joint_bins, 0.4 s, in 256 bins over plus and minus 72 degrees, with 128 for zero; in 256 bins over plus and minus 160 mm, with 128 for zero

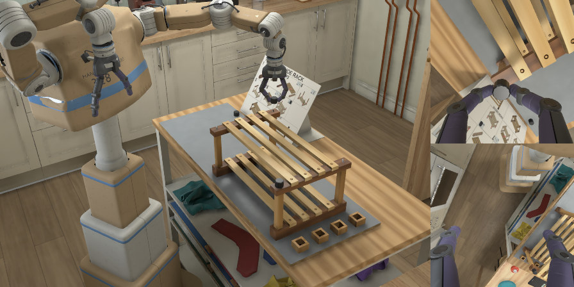R joints 144 28 -99 117 -84 50 87, 287 -201 526, 0 0 -100, 0 100 0, 126, tips 0 -74 146, 0 74 147. L joints 98 34 -117 42 -80 21 129, 485 453 283, 0 0 -100, -87 -50 0, 20, tips 0 18 145, 0 -19 146. Torso joints 750. Base. Camera 1250 -1102 1161, -48 70 -53, 84 54 -5

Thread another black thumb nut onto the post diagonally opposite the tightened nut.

128 128 128 128 128 128 128 255 128 128 128 128 128 128 128 128 128 127 128 128 128 11 128 128 128 128 128 128 128 128 128 128
